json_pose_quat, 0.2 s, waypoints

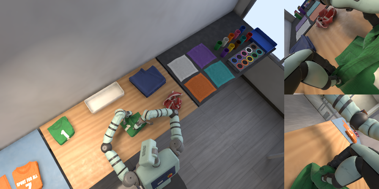R 469 -39 891, 0 17 -99, -8 98 17, 1, tips 12 25 104, 17 38 104, 3 40 106. L 600 -42 902, -1 11 -99, -7 99 11, 1, tips 14 -30 105, 18 -44 106, 4 -44 104. Base. Camera 141 229 2662, 30 -26 -92, -55 -83 5
{"right": {"position": [0.469, -0.039, 0.891], "rotation": [0.001, -0.041, 0.996, 0.083], "gripper": 0.001, "thumb": [0.012, 0.025, 0.104], "index": [0.017, 0.038, 0.104], "middle": [0.003, 0.040, 0.106]}, "left": {"position": [0.600, -0.042, 0.902], "rotation": [0.003, 0.033, -0.998, -0.055], "gripper": 0.001, "thumb": [0.014, -0.030, 0.105], "index": [0.018, -0.044, 0.106], "middle": [0.004, -0.044, 0.104]}, "base": [0.000, 0.000, 0.000]}

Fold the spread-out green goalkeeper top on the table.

{"right": {"position": [0.470, -0.050, 0.883], "rotation": [-0.002, -0.041, 0.994, 0.097], "gripper": 0.000, "thumb": [0.018, 0.062, 0.085], "index": [0.014, 0.017, 0.090], "middle": [0.005, 0.026, 0.097]}, "left": {"position": [0.601, -0.054, 0.892], "rotation": [0.003, 0.033, -0.997, -0.064], "gripper": 0.000, "thumb": [0.019, -0.068, 0.083], "index": [0.015, -0.019, 0.092], "middle": [0.004, -0.033, 0.098]}}
